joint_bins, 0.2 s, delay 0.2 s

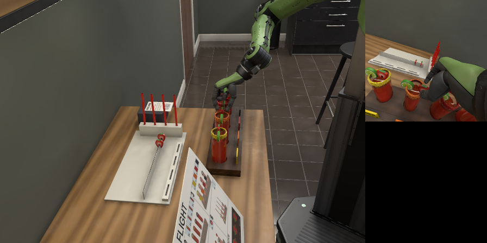R joints -32 54 123 -69 110, 365 -414 1006, 32 8 -95, 42 -91 6, 11, tips 15 29 125, 15 66 125, 7 44 69, -10 40 65. Torso joints 890. Base. Camera 1245 184 1644, -62 -56 -55, -64 76 -6

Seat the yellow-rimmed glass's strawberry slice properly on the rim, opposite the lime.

131 132 136 120 129 29 128 128 128 128 128 128 128 128 129 128 128 128 128 128 128 128
